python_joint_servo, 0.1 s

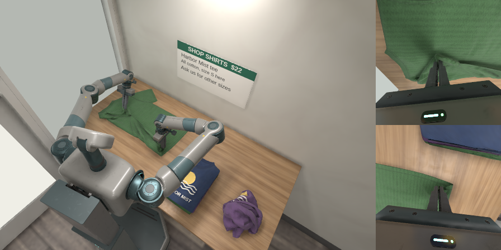R joints 96 23 -108 117 -92 74 12, 491 -52 61, -1 0 -100, -99 14 1, 5. L joints 88 31 -106 44 -74 101 -169, 680 395 51, -42 1 -91, -1 -100 0, 5. Torso joints 716. Base. Camera -210 -503 1319, 58 23 -78, 42 -91 4
right.servo_j([1.684, 0.398, -1.879, 2.046, -1.597, 1.289, 0.210])
right.gripper.move(0.005)
left.servo_j([1.537, 0.534, -1.851, 0.763, -1.291, 1.767, -2.942])
left.gripper.move(0.005)
torso.move(0.716)
base.move(0.000, 0.000, 0.000)

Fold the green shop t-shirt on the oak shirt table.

right.servo_j([1.684, 0.397, -1.878, 2.045, -1.597, 1.289, 0.210])
right.gripper.move(0.006)
left.servo_j([1.542, 0.545, -1.850, 0.789, -1.291, 1.763, -2.929])
left.gripper.move(0.000)
